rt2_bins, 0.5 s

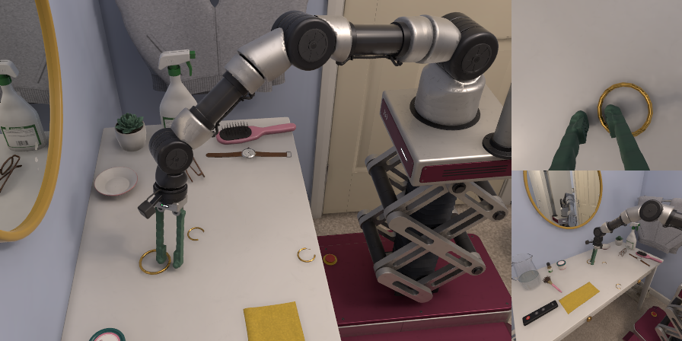R 722 283 25, 11 23 -97, 91 -42 0, 21. Camera 597 1061 951, -6 -75 -66, -100 9 -1

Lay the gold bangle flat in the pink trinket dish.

0 92 136 122 122 131 140 199
